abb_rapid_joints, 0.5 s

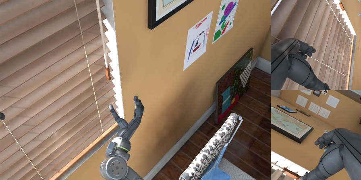R joints 56 24 -42 102 146 69 -19, 673 -164 1314, 89 32 32, 33 -94 0, 72, tips 12 -3 105, 17 81 106, 3 81 106, -11 82 102, -23 82 89. L joints 170 15 -136 70 139 -81 34, 461 112 1491, 0 0 -100, -100 0 0, 81, tips 13 10 103, 18 -89 104, 3 -90 105, -11 -90 102, -24 -88 86. Torso joints 783. Camera 134 -201 1991, 66 0 -75, -3 -100 -3
T_ROB_R: MoveAbsJ [55.9,24.2,-42.4,101.6,146.3,68.7,-18.9], vmax, fine, tool0;
T_ROB_R: g_MoveTo 71.8;
T_ROB_R: Set_thumb [12.5,-3.1,104.7];
T_ROB_R: Set_index [17.5,81.4,105.7];
T_ROB_R: Set_middle [3.2,81.4,105.5];
T_ROB_R: Set_ring [-10.7,81.8,102.1];
T_ROB_R: Set_little [-23.4,81.8,89.0];
T_ROB_L: MoveAbsJ [169.7,15.2,-135.5,70.4,139.4,-81.0,33.8], vmax, fine, tool0;
T_ROB_L: g_MoveTo 80.6;
T_ROB_L: Set_thumb [12.6,10.3,103.3];
T_ROB_L: Set_index [17.7,-89.0,104.3];
T_ROB_L: Set_middle [3.3,-89.5,105.3];
T_ROB_L: Set_ring [-10.6,-90.1,102.1];
T_ROB_L: Set_little [-23.7,-87.9,85.8];
Set_torso [783.3];

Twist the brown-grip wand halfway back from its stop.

Stop;
